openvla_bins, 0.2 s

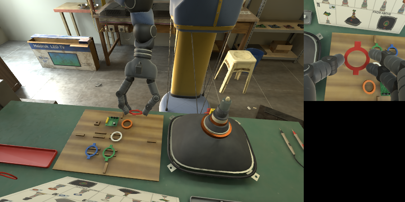R -52 29 562, -11 98 18, -99 -13 7, 43, tips 0 -30 176, 15 36 178, -15 35 178. Base. Camera 625, -1 -71 -70

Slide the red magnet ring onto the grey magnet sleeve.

159 114 109 126 131 123 48 128 128 128 128 128 128 128 128 128 128 128 128
